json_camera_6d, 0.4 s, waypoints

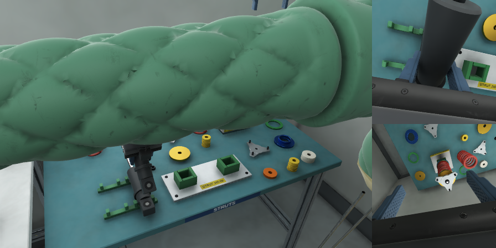R 292 -412 951, -1 83 55, -95 16 -27, 110. L -147 112 880, -18 55 81, 91 -21 35, 45. Camera 744, 2 -83 -55
{"right": {"position": [0.292, -0.412, 0.951], "rotation": [0.312, 0.529, -0.789, -0.950, 0.161, -0.267], "gripper": 0.110}, "left": {"position": [-0.147, 0.112, 0.880], "rotation": [-0.362, -0.806, 0.468, 0.915, -0.209, 0.346], "gripper": 0.045}}

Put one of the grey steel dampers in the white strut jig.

{"right": {"position": [0.291, -0.412, 0.952], "rotation": [0.312, 0.529, -0.789, -0.950, 0.162, -0.267], "gripper": 0.110}, "left": {"position": [-0.075, 0.076, 0.890], "rotation": [-0.248, -0.966, 0.068, 0.914, -0.210, 0.347], "gripper": 0.035}}
